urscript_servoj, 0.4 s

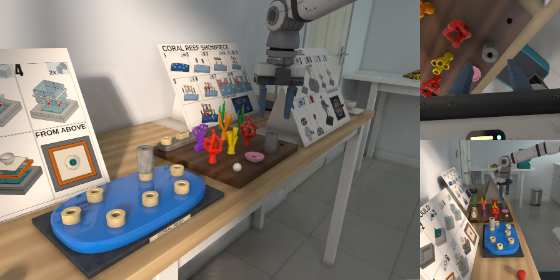R joints 22 11 97 0 70 26, 507 -179 973, 1 -1 -100, -74 -67 0, 53. Torso joints 326. Base. Camera 163 491 1161, 60 -73 -34, -77 -64 4
servoj([0.3794, 0.1994, 1.7011, -0.0031, 1.2294, 0.4604])
rq_move(133)
set_torso([0.326])
set_base([0.000, 0.000, 0.0000])

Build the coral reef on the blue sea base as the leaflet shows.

servoj([0.3791, 0.2204, 1.7605, -0.0035, 1.1494, 0.4698])
set_base([0.000, 0.000, 0.0001])
